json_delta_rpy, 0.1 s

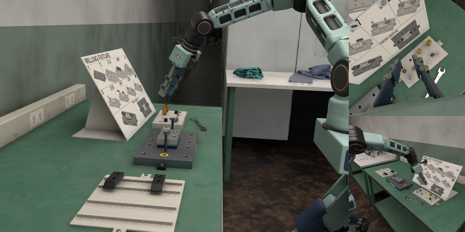R 600 -285 132, 44 -22 -87, -46 -89 0, 34. Base. Camera 413 1092 387, 11 -96 -25, -99 -12 3

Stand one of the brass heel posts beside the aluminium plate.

{"arm": {"position": {"x": 3.8, "y": -17.8, "z": -8.7}, "rotation": {"roll": -0.1, "pitch": 0.1, "yaw": -0.9}}}
